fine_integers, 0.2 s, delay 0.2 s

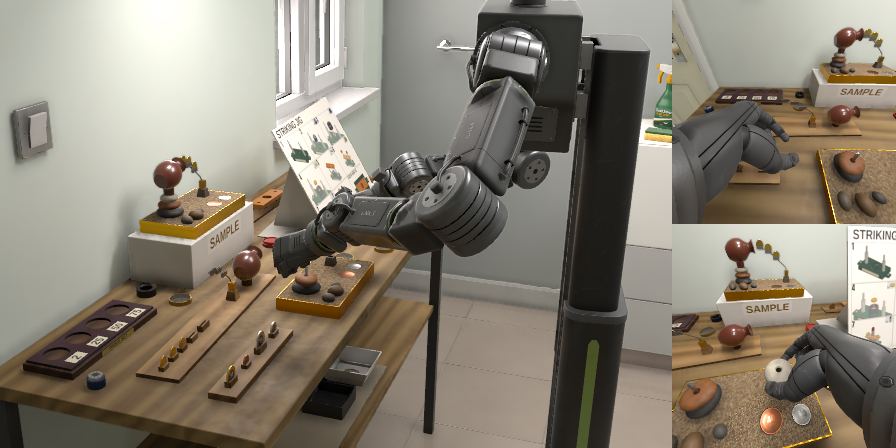R 405 -73 107, 38 51 -77, 80 -59 0, 21, tips 15 15 104, 12 61 105, 5 37 53, -8 36 47, -18 35 43. L 429 180 137, 15 -62 -77, -97 -24 0, 10, tips 13 -23 104, 13 -55 105, 6 -37 62, -8 -34 55, -18 -33 50. Base. Camera 52 1550 721, 20 -92 -34, -98 -21 0
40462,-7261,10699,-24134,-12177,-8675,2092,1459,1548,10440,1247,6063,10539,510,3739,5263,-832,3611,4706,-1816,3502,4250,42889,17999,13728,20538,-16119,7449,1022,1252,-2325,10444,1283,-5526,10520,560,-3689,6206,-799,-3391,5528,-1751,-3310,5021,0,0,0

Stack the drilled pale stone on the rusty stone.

43186,3253,11379,-22164,-14500,-7971,606,1459,3548,9940,1576,4080,9942,510,3691,5304,-841,3606,4673,-1786,3502,4247,42874,18014,13714,20530,-16120,7452,1036,1241,-2337,10442,1274,-5510,10519,556,-3685,6211,-800,-3392,5529,-1732,-3312,5033,-17,-6,-1
